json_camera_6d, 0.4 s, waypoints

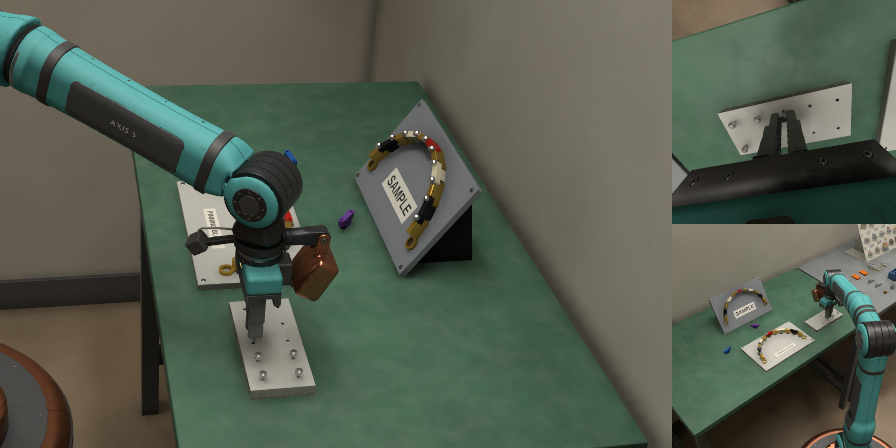R -115 143 1581, -9 84 54, -22 -54 81, 10. Camera 1027, 9 -84 -54
{"arm": {"position": [-0.115, 0.143, 1.581], "rotation": [-0.972, 0.041, -0.233, -0.217, -0.542, 0.812], "gripper": 0.010}}

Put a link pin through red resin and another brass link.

{"arm": {"position": [-0.103, 0.069, 1.617], "rotation": [-0.972, 0.040, -0.233, -0.217, -0.543, 0.811], "gripper": 0.000}}
